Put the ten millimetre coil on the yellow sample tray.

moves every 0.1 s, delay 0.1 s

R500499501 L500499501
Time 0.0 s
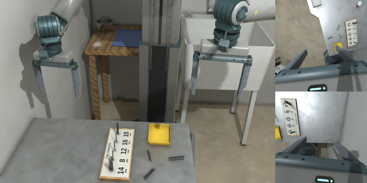C534 R427658476500600500402500519128e409620555 L562631435500600500402500519128e628571489

L498501503499501501500
L494504505498502501490
L486510509496505503500
L477517513493507505489
L468524518491510507500
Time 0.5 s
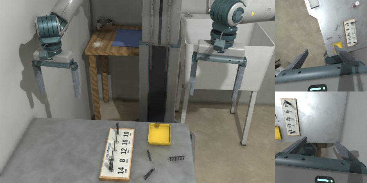C534 R427658476500600500402500519128e409620555 L559634436498600497403498523109e628573489

L461528522489512508490
L457531524488514509500
L455532525487515510490
L455532525487515510500
L455531526487514510490e497529512
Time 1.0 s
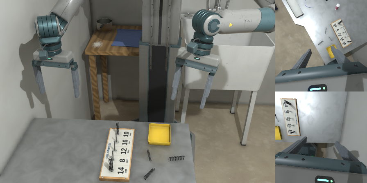C534 R427658476500600500402500519128e409620555 L541647446483597481410492543089e629584494

L455531526487514510500
L455531526487514510490
L455531526487515510500
L455531527487515510490
L456531527487514510500
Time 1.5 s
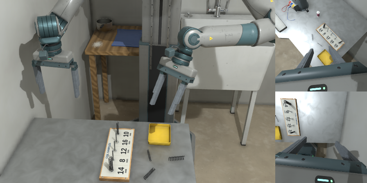C534 R427658476500600500402500519128e409620555 L520662457463588469423491564059e627598500

L456531527487514510490
L456531526487514510500e486533520
L456531527487514510492e484532520
L458529526487514509500
L462526524488512508500
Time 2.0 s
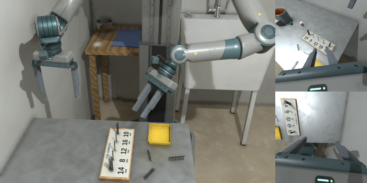C534 R427658476500600500402500519128e409620555 L500676469443574463441495580041e621613509

L471520519491510507500
L480514513493507505500
L490507507496504503500
L495503504498502501497
hold
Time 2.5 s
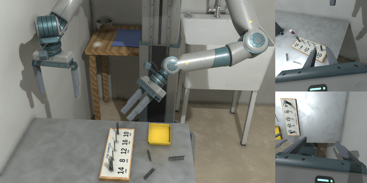C534 R427658476500600500402500519128e409620554 L489684476433565463452500588040e616623516

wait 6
L501499501
L502498501
hold
L501499501
hold
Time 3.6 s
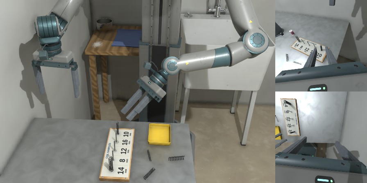C534 R427658476500600500402500519128e409620554 L489684476433564463452500588038e616623516

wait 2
L498502500
L495505498500499501494
L491510495
L488514493500500500496
L485517492500500500500
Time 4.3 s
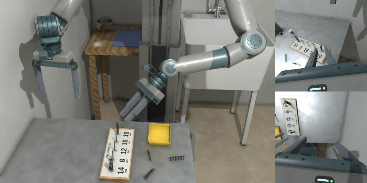C534 R427658476500600500402500519128e409620554 L487687474433564463451500587027e614624517

L485517492
L488514494
L492509496
L496504499
L499501500500500500497
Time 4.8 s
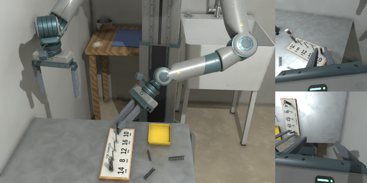C534 R427658476500600500402500519128e409620554 L481693471433564463451500587027e606627516

hold
L501499501500500500483
hold
hold
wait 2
L501495501
